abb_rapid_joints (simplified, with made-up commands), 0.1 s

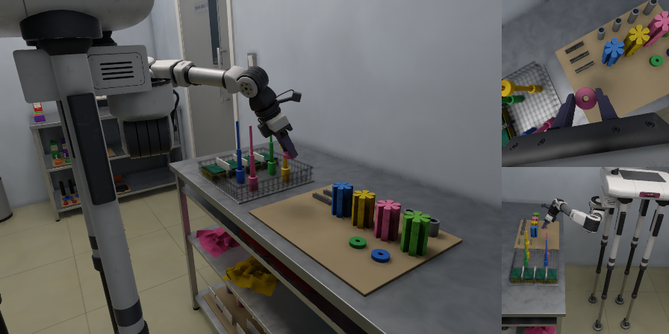R joints -80 105 80 141 94 67 -52, 632 7 183, 44 -12 -89, -26 -97 0, 38. Torso joints 627. Base. Camera 66 -739 471, 47 81 -33, 85 -52 -5
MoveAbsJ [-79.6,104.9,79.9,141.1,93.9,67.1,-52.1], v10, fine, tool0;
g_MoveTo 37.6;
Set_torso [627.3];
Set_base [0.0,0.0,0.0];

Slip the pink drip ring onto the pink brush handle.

MoveAbsJ [-87.6,104.0,75.0,137.9,86.7,68.5,-40.3], v400, fine, tool0;
g_MoveTo 26.6;
